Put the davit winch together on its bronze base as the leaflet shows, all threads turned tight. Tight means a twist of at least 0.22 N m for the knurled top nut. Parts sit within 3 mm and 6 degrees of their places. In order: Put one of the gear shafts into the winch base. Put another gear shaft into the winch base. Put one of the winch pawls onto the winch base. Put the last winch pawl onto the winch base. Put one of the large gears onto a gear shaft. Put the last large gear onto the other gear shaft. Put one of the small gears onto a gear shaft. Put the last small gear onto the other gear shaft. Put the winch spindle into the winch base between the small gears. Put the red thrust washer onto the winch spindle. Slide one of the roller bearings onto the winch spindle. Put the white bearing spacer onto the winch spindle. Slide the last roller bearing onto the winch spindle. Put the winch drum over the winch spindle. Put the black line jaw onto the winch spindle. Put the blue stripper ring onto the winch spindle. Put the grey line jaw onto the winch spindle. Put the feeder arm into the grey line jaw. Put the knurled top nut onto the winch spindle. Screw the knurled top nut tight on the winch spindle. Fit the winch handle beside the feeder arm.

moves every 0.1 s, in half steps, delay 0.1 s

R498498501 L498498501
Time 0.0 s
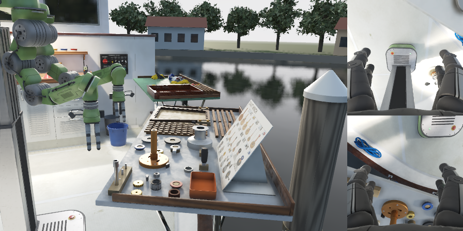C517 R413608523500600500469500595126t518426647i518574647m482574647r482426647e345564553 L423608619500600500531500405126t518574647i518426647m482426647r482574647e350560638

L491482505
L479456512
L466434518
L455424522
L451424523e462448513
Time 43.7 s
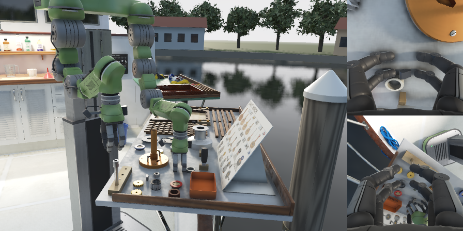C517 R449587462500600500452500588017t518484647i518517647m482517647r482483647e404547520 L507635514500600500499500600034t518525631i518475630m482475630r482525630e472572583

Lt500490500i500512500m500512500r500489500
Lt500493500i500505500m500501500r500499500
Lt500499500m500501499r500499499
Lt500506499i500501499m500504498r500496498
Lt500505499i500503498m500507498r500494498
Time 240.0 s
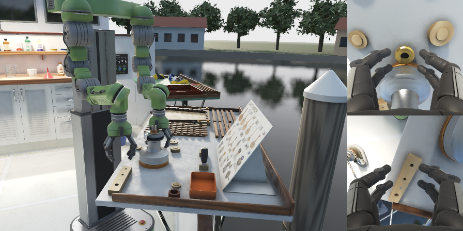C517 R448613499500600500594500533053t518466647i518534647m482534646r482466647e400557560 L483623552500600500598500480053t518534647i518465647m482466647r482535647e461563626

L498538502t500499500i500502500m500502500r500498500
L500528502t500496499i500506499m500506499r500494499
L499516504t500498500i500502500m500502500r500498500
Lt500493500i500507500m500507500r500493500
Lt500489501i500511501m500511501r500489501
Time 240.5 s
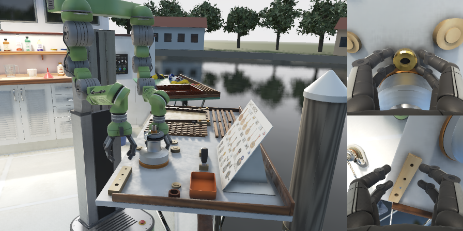C517 R448613499500600500594500533053t518466647i518534647m482534646r482466647e400557560 L483630552499600500598501479043t518530646i518471646m482471646r482529646e461565626

Lt500489500i500511500m500511500r500489500
Lt500497499i500506498m500506498r500494498
L500500502t500494497i500512495m500513495r500488495
Lt500489495i500518492m500520492r500481492
L500494502i500517494m500519493
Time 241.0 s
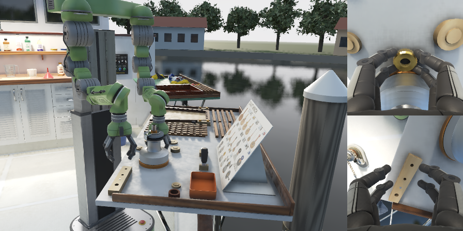C517 R448613499500600500594500533053t518466647i518534647m482534646r482466647e400557560 L483631552499600500598501479030t518523647i518478646m482477647r482524646e461565626

L500476510
L503452517498498500500i500515495
L503430517498482498500t500494498i500509497m500512496r500488496
L501416515500462498500t500492497i500511496m500514495r500486495
L501410506502442500500t500491497i500514496m500516495r500484495
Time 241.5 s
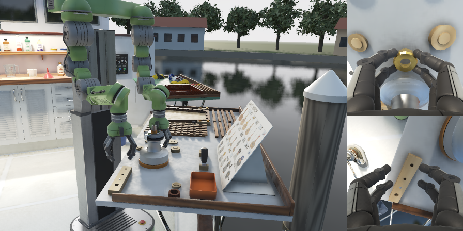C517 R448613499500600500594500533053t518466647i518534647m482534646r482466647e400557560 L483620555500600499599500487028t519523646i518478646m482477646r482523646e460563629

L500412502502428502500t500489496i500516494m500518493r500482493
L500412498500422500500
L500412498500422500500r500482494
L499412496502422500500m500517494e506454479
L498414491502422500500e507442477
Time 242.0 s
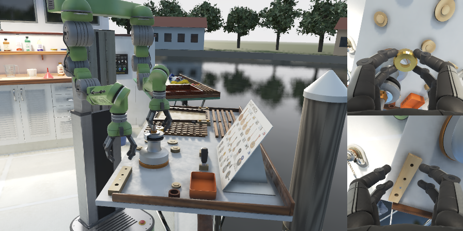C517 R448613499500600500594500533053t518466647i518534647m482534646r482466647e400557560 L483598555500600499587500549028t519522646i518479646m482478646r482523646e461555625

L493422472500422500500e507438467
L491436453500422500500e507442453
L486460434500422500500e508454438
L486480424500424500500e507468432
L484494424500428500500
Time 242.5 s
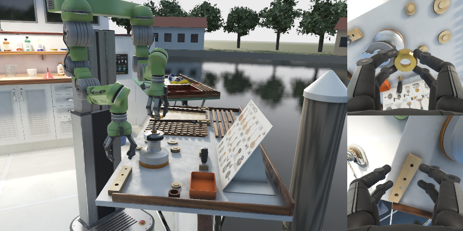C517 R448613499500600500594500533053t518466647i518534647m482534646r482466647e400557560 L482583545500600500541500591028t519522646i518479646m482478646r482523646e462543616

L485498430498434500500
L489506453498454500500
L494512476498474500500
L497510495
L500504502496496501500
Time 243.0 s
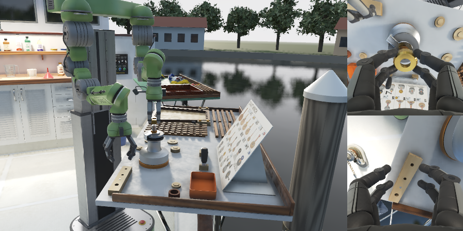C517 R448613499500600500594500533053t518466647i518534647m482534646r482466647e400557560 L479584530500600502493498600028t519522646i518479646m482478646r482523646e463543602

hold
L501498504498500500500i501515495m501517494r501482494
hold
hold
L498502500
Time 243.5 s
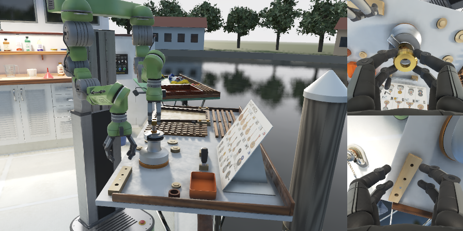C517 R448613499500600500594500533053t518466647i518534647m482534646r482466647e400557560 L479585530500600500492500600028t519522646i518479646m482478646r482523646e463544602

L496508499
L498516502
L499520504
L501518504
L500514502
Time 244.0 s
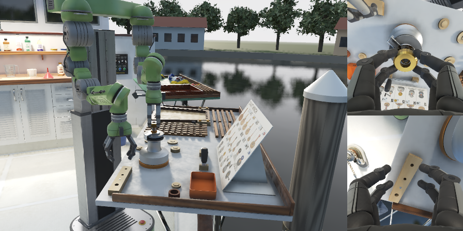C517 R448613499500600500594500533053t518466647i518534647m482534646r482466647e400557560 L479588529500600500492500600028t519522646i518479646m482478646r482523646e463546602

L500516502
L499520504t499489496i501515495m501517493r501482493
L499514504i501515495m501517493r501482493
L499504504i501515495m501517494r501482493
Li501514495m501517494r501482493
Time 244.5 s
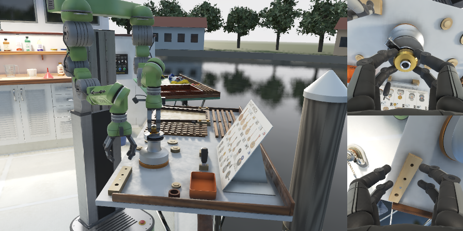C517 R448613499500600500594500533053t518466647i518534647m482534646r482466647e400557560 L479593529500600500492500600028t519522646i518479645m482478645r482523646e463549603

Li501515495m501517494r501482494
L500500502500508500500i501515495m501517494r501482494
L499500504500546500500i501515495m501517494r501482494
L499500504500586500500i501515495m501517494r501482494
L499500504500610500500i501515495m501518494r501482494
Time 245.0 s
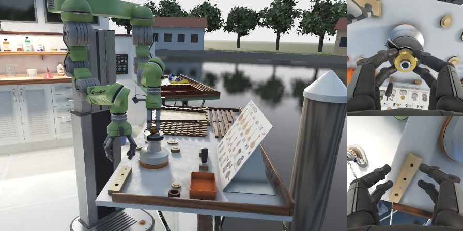C517 R448613499500600500594500533053t518466647i518534647m482534646r482466647e400557560 L479593529500600500514500599028t519522646i518479645m482478645r482523646e463547603

L499500504500614500500i501515495m501517494r501482494
L499500504500614500500i501515495m501517494r501482494
L499500504500614500500i502515495m501517494r501482494e499476504
L501500504500614500500i502515495m502517494r502482494
L501500506500614500500i502515495m502517494r502482494
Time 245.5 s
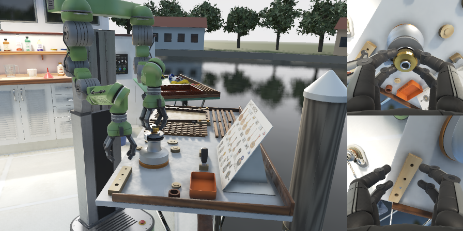C517 R448613499500600500594500533053t518466647i518534647m482534646r482466647e400557560 L479593530500600500591500540028t519522646i518479645m482478645r482523646e463542604

L501500504500614500500i502515495m502518494r502482494
L501500504500614500500i502515495m502518494r502482494
L501500504498614500500i502515495m502517494r502482494
L501500504498614500500i502515495m502517494r502482494
L501500504500614500500i502515495m502517494r502482494
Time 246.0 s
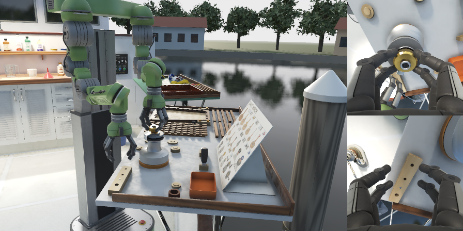C517 R448613499500600500594500533053t518466647i518534647m482534646r482466647e400557560 L479593530500600500582500443028t519522645i518479645m482478645r482523646e463538605

L501500504500614500500i502515495m502517494r502482494e500474500
L503500505500614500500i502514495m502517494r502482494
L504500503500614500500i502515495m502517494r502482494e500490498
Re502494498 L502500502500614500500i502514495m502517494r502482494
Re500492498 L502500502498614500500i502515495m502518494r502482494e500506498
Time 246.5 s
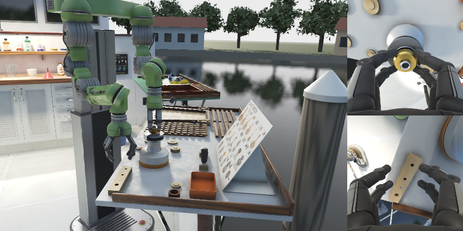C517 R448613499500600500594499533053t518466647i518534647m482534646r482466647e400557560 L479593530500600501494501400028t519522645i518479645m482478645r482523646e463534605

L502500502498614500500i502514495m502517494r502482494
Re500498498 L502500502500614500500i502515495m502518494r502482494e500506498
L502500502500614500500i502514496m502517495r502482494
Re500496498 L502500502500614500500i502514496m502517495r502482494e501504496
L502500502500616500500i502514496m502517494r502482494
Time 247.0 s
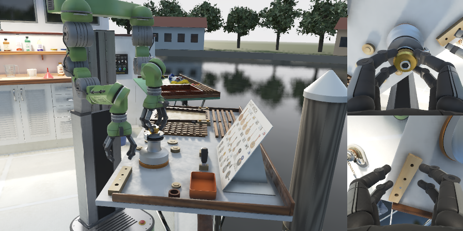C517 R448613499500600500594500533053t518466647i518534647m482534646r482466647e400556560 L479593529500600500412500453028t519522646i518479646m482478646r482523646e463534605

L502500502500608500500i502514495m502517494r502482494
L502500502500568500500i502515495m502517494r502482494
L502500502500526500500i502515495m502517494r502482494
Li502514496m502517494r502482494
Li502514496m502517494r502482494
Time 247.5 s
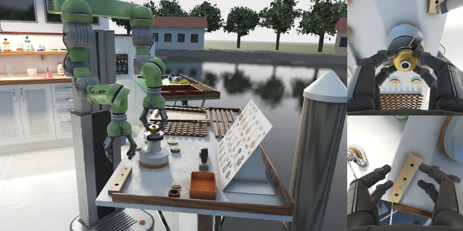C517 R448613499500600500594500533053t518466647i518534647m482534646r482466647e400556560 L479593529500600500401500513028t519522646i518479646m482478646r482523646e463533605

Lt499492498i501511497m501513496r501486496
L501496504t500497499i500504499m500505499r500495499
L499492504t500501500i500499500m500499500r500501500
L499492504t500501500i500499500m500499500r500501500
L499490504498494500500t500501500i500498500m500498500r500501500
L499492504498456500500t500502500i500498500m500498500r500502500
L499496504500416500500t500504500i500496500m500496500r500504500
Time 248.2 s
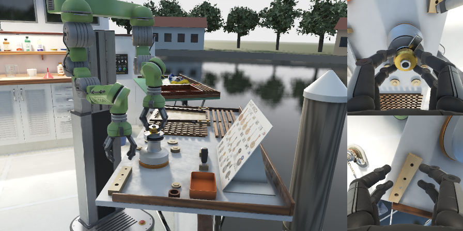C517 R448613499500600500594500533053t518466647i518534647m482534646r482466647e400556560 L479592529500600500401500511032t519525646i518477646m482476646r482525646e463532605

L499500504500394500500
L502500502500390500500t500502500i500496500m500497500r500502500
L500500502500390500500t500501500i500497500m500498500r500501500
L500498502500390500500t500501500i500497500m500498500r500501500
L499498504500390500500
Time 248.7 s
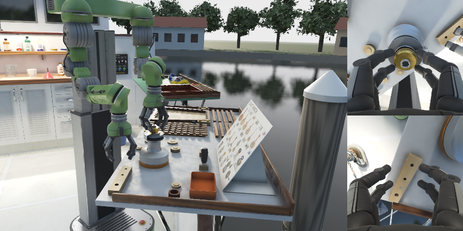C517 R448613499500600500594500533053t518466647i518534647m482534646r482466647e400556560 L479592529500600500428500431041t519529646i518472646m482471646r482529646e463537605

L499498504500390500500r500501500
L499500504500390500500t500501500
L499500504500390500500
L499500504500390500500
L502500502500390498500
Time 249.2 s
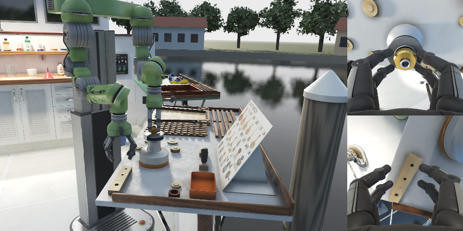C517 R448613499500600500594500533053t518466647i518534647m482534646r482466647e400556560 L479592530500600500518500402044t519530646i518470646m482470646r482530646e463542604

L500500502500390500500
L500500502500388500500
L499498504500390500500
L499498504500390500500
L499498504500390500500
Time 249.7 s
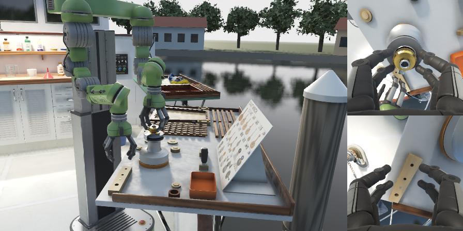C517 R448613499500600500594500533053t518466647i518534647m482534646r482466647e400556560 L479592529500600500596500470044t519530646i518470646m482470646r482530646e463548603

L502500502500390500500
L502500502500390500500
L500500502500390500500
L499500504500390500500
L499498504500390500500e500504500
